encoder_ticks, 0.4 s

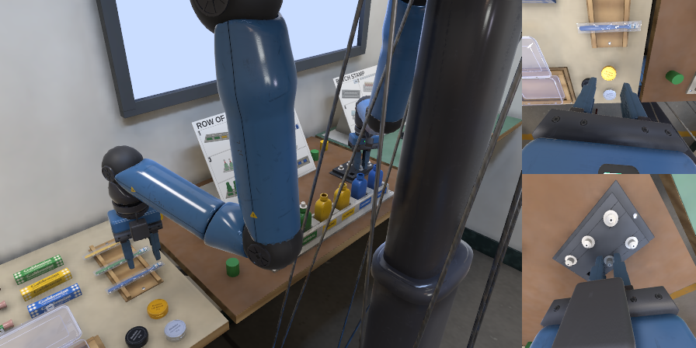R joints 48 19 62 0 -81 -14, 386 -556 33, 0 0 -100, -55 -83 0, 19. L joints 20 -13 120 0 -107 147, 334 308 149, 0 0 -100, -22 -97 0, 45. Torso joints 831. Base. Camera -325 531 710, 66 -57 -49, -66 -75 -2
2594,2259,2757,2046,1126,1883,19,2277,1901,3415,2048,831,3721,45,831,0,0,2048

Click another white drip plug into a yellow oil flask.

2595,2261,2750,2046,1131,1883,0,2276,1901,3415,2048,831,3721,45,831,0,0,2048
